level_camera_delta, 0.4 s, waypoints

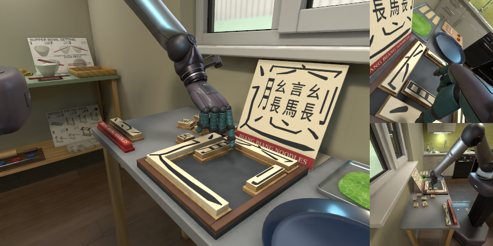R 72 223 509, 0 100 0, 59 0 -80, 72, tips 15 -12 123, 15 106 124, 6 43 76, -10 40 66, -22 39 60. Base. Camera 288, 0 35 94, 100 1 0

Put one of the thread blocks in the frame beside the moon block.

R491492513500478500474t500518502i499479502m500500499r500500500l500500500
